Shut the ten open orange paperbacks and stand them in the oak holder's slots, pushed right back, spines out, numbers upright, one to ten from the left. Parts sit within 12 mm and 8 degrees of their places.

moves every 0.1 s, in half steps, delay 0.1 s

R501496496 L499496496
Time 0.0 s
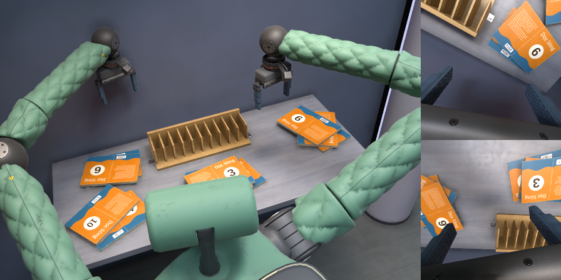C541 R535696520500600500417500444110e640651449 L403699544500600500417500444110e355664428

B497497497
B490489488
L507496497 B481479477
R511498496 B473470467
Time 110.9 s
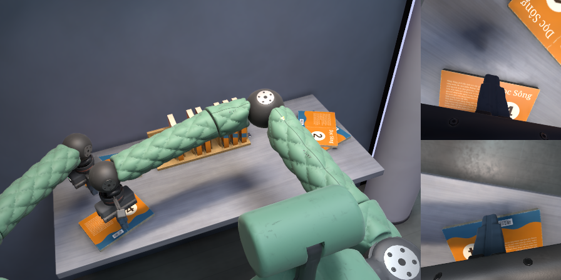C541 R413750440504600496425500434000e528679488 L381750476497600505575500566000e344685354

R498554506 L508554494
R499550502e487534502 L506548496
R501542498 L504540495
R503528499502500501500 L503528497
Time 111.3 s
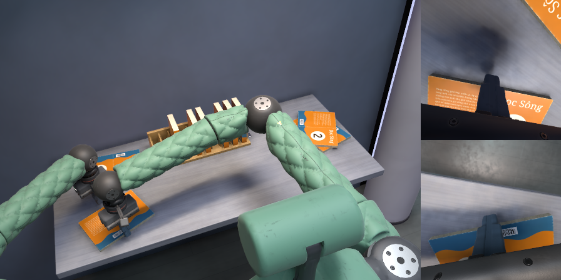C541 R412762441503600495425500434000e527685489 L382762475497600504575500566000e343689355

R502518501 L506518496
R496506505 L506506494
R496500507 L508498490
R496498507 L510494491
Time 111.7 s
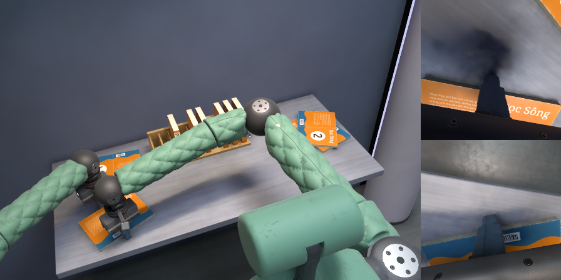C541 R412766441503600496425500434000e526688489 L383766474497600504575500566000e342691355

R496494505
R497486503 L506486496
R499476504 L506476494
R501460504 L508460494e504488508
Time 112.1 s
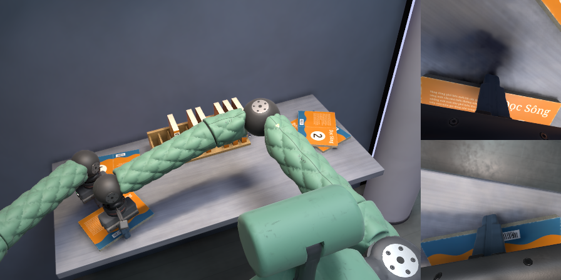C541 R411765442504600495425500434000e525688489 L383764474496600504575500566000e342691354

R501444504 L508446494e504482506
R499436504 L508436494e504482506
R499434504 L506434494e504484506
R499436504 L506440496
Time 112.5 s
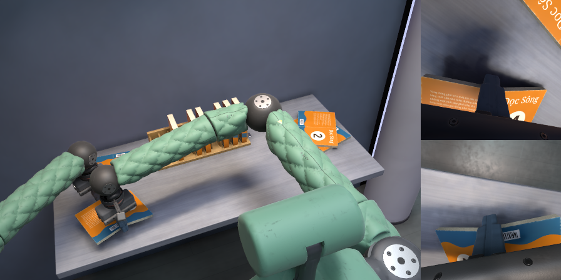C541 R411754442504600495425500434000e526683489 L383754474496600505575500566000e343688353

R499448504 L506450496
R499460504 L505462498
R499472504e494492494 L506472496
L506484496
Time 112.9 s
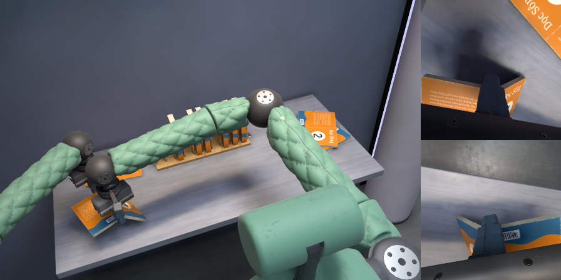C541 R411745442504600495425500434000e527678488 L383745474496600505575500566000e343685352

hold
hold
hold
R501496503
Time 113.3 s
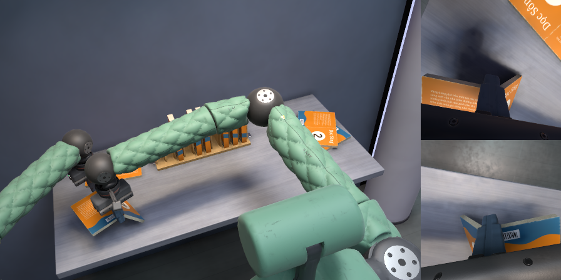C541 R411744442504600495425500434000e527677487 L383744474496600504575500566000e343685352

L505496498
R502496501
hold
hold
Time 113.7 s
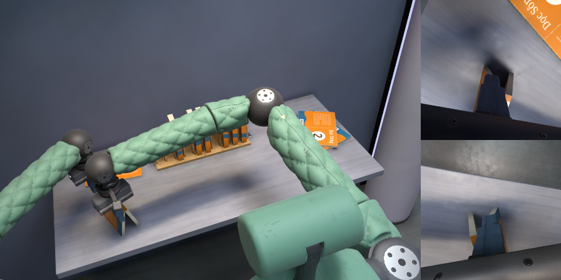C541 R411744442504600496425500434000e528677487 L383744474497600504575500566000e343685352

L502496501
R506496494 L496498505
R512492489 L495498509500500500540
R512476489 L502496511500500500540
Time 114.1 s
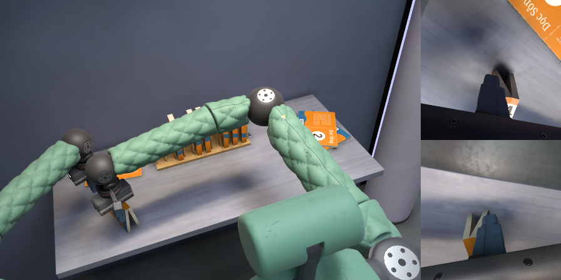C541 R411744442503600496425500434000e528677487 L383744474497600504575500566000e344685353

R509458492 L513494513500500500540
R506448494 L517494512499500502540
R506454496 L516496510499500502540e506492525
R503472497 L509496505500500500531
